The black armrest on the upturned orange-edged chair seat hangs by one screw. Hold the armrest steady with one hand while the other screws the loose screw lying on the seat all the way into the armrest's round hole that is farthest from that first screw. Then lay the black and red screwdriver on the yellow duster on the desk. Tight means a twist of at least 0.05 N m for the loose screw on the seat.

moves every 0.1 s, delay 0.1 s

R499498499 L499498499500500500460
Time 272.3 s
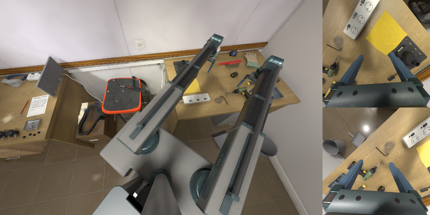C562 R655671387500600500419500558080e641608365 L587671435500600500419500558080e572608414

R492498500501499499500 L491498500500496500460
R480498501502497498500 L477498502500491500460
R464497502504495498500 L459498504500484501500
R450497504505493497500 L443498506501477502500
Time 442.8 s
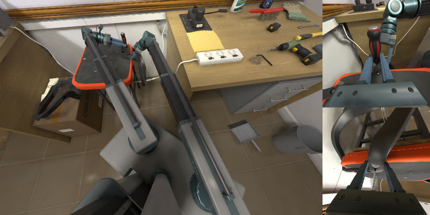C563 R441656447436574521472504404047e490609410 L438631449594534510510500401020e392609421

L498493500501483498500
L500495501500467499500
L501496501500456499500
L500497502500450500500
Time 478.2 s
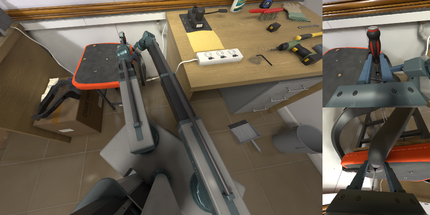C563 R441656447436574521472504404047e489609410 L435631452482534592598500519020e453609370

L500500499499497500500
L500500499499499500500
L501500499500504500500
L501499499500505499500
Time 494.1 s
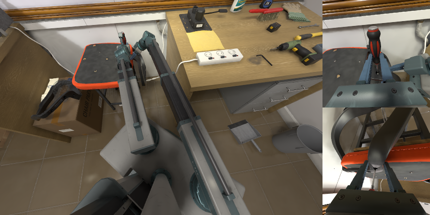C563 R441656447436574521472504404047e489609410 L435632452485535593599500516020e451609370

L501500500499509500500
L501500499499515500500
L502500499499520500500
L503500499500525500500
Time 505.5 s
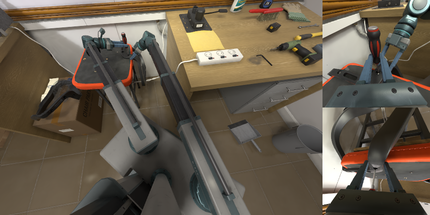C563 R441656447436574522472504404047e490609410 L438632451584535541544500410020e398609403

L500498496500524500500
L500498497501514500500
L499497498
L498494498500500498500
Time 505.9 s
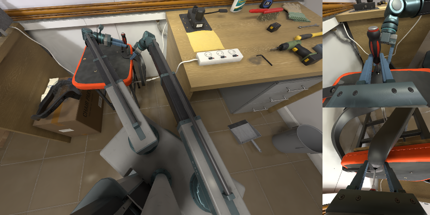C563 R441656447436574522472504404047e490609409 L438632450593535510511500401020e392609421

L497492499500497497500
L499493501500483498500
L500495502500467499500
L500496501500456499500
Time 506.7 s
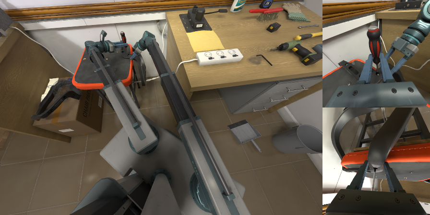C563 R441656447436574522472504404047e490609410 L437630451559532574578499437020e413609383

L497499500500455500500
L497498499501463501500
L498496498501472501500
L499497499501480500500
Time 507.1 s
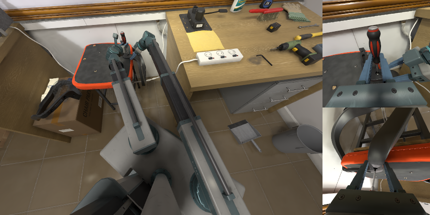C563 R441656447436574522472504404047e489609410 L435630451504533594600500496020e443609369

L500498500500485500500
L500498501500489500500
hold
hold
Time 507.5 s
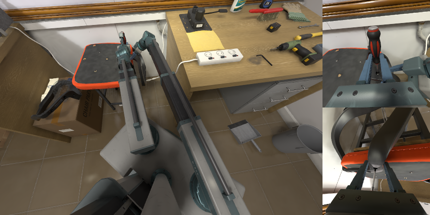C563 R441656447436574522472504404047e489609410 L435630452480533592598500521020e454609370

hold
L500500499
L500501500499500500500
hold
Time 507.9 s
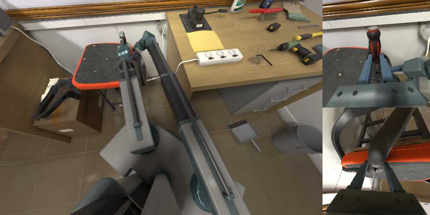C563 R441656447436574522472504404047e489609410 L435631452480534592598500521020e454609370

L500500500499501500500
L500500500499503500500
L500499500500504500500
L500499499500500500500
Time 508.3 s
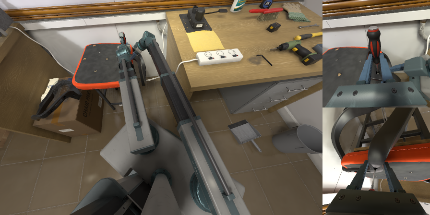C563 R441656447436574522472504404047e489609410 L435632452483535592598500518020e452609370

L500499499500497500500
L500499499500500500500
L501499500500504500500
L501499500500504500500
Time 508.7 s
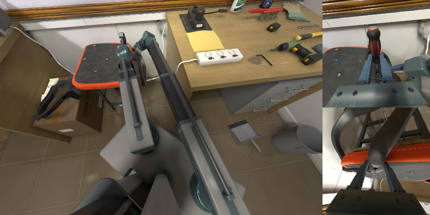C563 R441656447436574522472504404047e489609410 L435632452483535592598500518020e453609370

hold
hold
hold
L501499500500504500500
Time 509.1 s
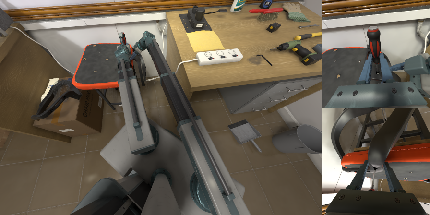C563 R441656447437574521472504404047e489609410 L435632452485535592599500516020e451609370

L501500500500509500500
L501500500499515500500
L502500500499519500500
L503500499499525500500
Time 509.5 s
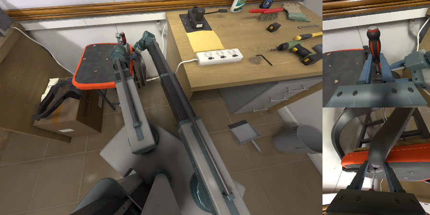C563 R441656447437574521472504404047e489609410 L435632452500535594600499500020e446609370

L504500499500530501500
L504499499500533501500
L503499498500533500500
L503499498500534500500
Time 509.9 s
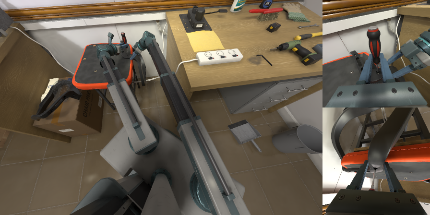C563 R441656447436574521472504404047e489609410 L436632452540535585590500457020e427609375

L503499497500533501500
L503499497500533501500
L502498496500533500500
L502498496500534500500
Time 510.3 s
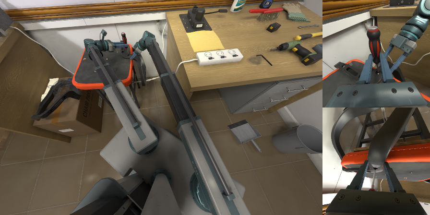C563 R441656447436574521472504404047e490609410 L437632451575535556560500420020e406609392

L501498496501533500500
L501499496500529501500
L501498497500523500500
L500498498500513500500
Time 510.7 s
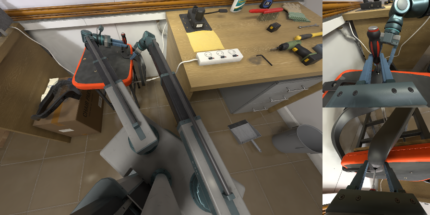C563 R441656447436574522472504404047e490609410 L438632450592535517518500402020e394609415

L500497498
L499494498501501499500
L497492499500498497500
L498492500500483497500
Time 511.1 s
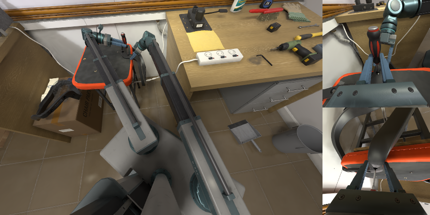C563 R441656447436574522472504404047e490609410 L437631449594534510511501401020e392609421

L500494502500467498500
L501496502500456499500
L499497503500450500500
L498498502500448500500
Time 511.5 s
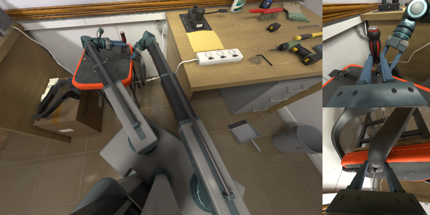C563 R441656447436574522472504404047e490609410 L437630451572532562565499424020e406609391

L497498502500450501500
L497498501500452501500
L497499500500455500500
L497497499501463500500
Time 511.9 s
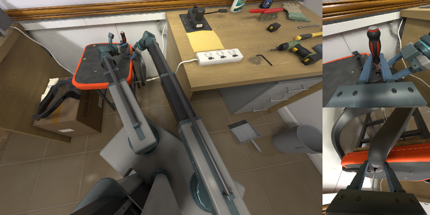C563 R441656447436574522472504404047e489609410 L436631452515534593599499484020e437609370

L498496499501473501500
L499497499501480501500
L500498500500484500500
L500499500500489500500
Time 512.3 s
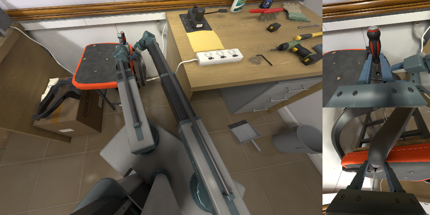C563 R441656447436574522472504404047e489609410 L435630451486533593599500515020e450609369

L500499500500495500500
hold
L500498499
hold
hold
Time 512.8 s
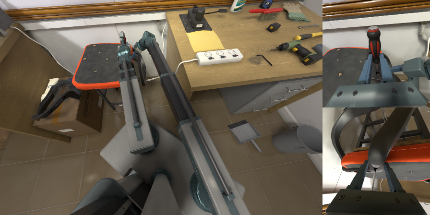C563 R441656447436574522472504404047e489609410 L435630452480533592598500521020e454609370

L500499500500500500500
L500500501499500500500
L500500501
L500500500499501500500
L500500499499503500500
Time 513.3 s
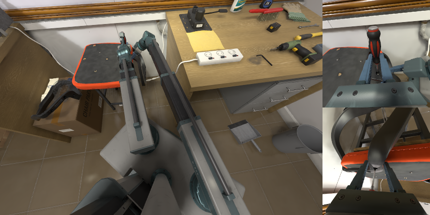C563 R441656447436574522472504404047e489609410 L435631452480534592598500521020e454609370

L500500500500504500500
L500500500499501500500
L500499500500497500500
L500499499500499500500
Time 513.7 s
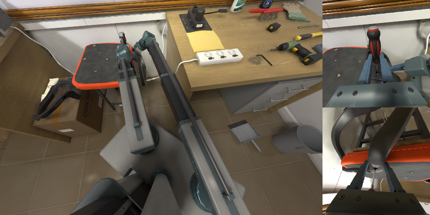C563 R441656447436574522472504404047e489609410 L435632452482535592598500519020e452609370

L501499499500504500500
L501499499500505500500
hold
hold
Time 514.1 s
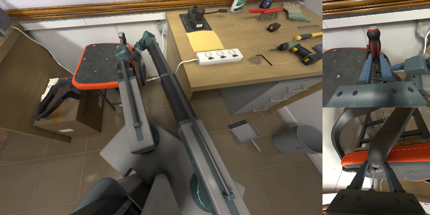C563 R441656447436574522472504404047e489609410 L435632452486535592599500515020e451609370

hold
L501499499500504500500
L501500499500509500500
L501500500499514500500
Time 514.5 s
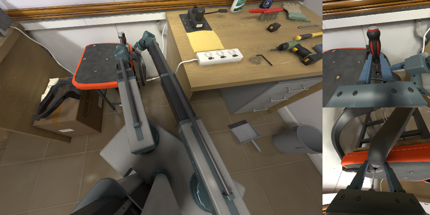C563 R441656447436574522472504404047e489609410 L435632452489535593599500511020e450609370

L502500499499519500500
L503500499500525500500
L503500499500529500500
L503499499500532501500
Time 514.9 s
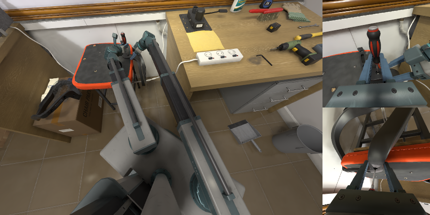C563 R441656447437574521472504404047e489609410 L436632452518536592598499481020e437609371

L503499498500534501500
L503499498500533500500
L503499498500533500500
L502498497500533500500
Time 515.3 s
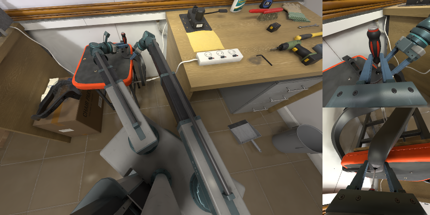C563 R441656447436574521472504404047e489609410 L437632451563535569574500432020e411609387

L502498496500534500500
L501498496500533500500
L501498496501532500500
L501498496501529501500
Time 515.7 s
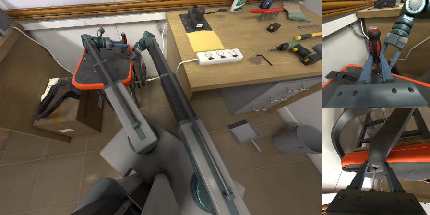C563 R441656447436574522472504404047e490609410 L438632450588535531533500406020e396609409

L500498497500524500500
L500498498500513500500
L500497498501504500500
L498494498501500498500
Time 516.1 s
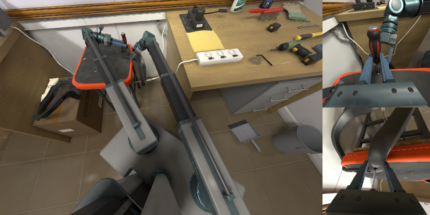C563 R441656447436574522472504404047e490609410 L438632450593535510511500401020e392609421

L497491499500497497500
L498493501500484498500
L500495502500468499500
L501496502500456499500
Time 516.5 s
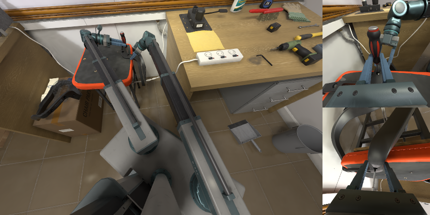C563 R441656447436574522472504404047e490609410 L437630450589532532534500406020e395609408

L500497502500450500500
L498498502500448500500
L497498502500449500500
L497498501500451500500
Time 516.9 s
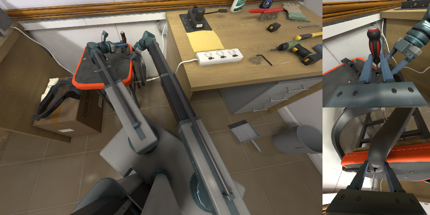C563 R441656447436574522472504404047e490609410 L437630451552533579583499445020e413609384

L497499500500455501500
L497497499501463501500
L498496499501473500500
L499497499501480500500
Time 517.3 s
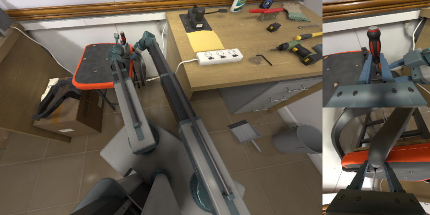C563 R441656447436574522472504404047e489609410 L435630451499533594600499501020e442609369

L500498500500485500500
L500498500500489500500
hold
hold
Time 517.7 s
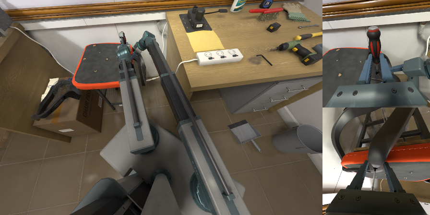C563 R441656447436574522472504404047e489609410 L435630452480533592598500521020e454609369

hold
L500500500
L500501501499500500500
hold
L501500500499501500500
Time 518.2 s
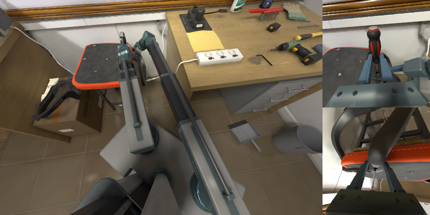C563 R441656447436574522472504404047e489609410 L435631452480534592598500521020e454609370

L501500500499503500500
L501500500500504500500
L500500500499501500500
L499499500500497500500
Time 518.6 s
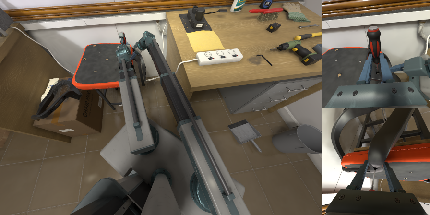C563 R441656447436574521472504404047e489609410 L435631452483535592598500518020e453609370

L500499500500499500500
L501499500500504500500
L501498500500505500500
hold
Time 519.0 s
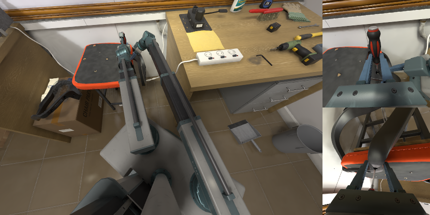C563 R441656447437574521472504404047e489609410 L435632452484535592598500518020e452609371

hold
hold
L500499499500504500500
L501500500500509500500
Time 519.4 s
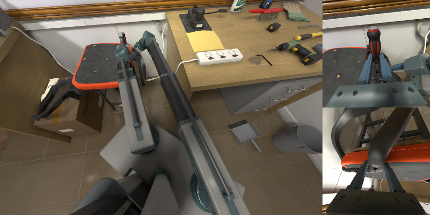C563 R441656447436574521472504404047e489609410 L435632452485535592599500516020e451609370

L501500500499514500500
L502500499499519500500
L503500499500526500500
L504500499500530500500
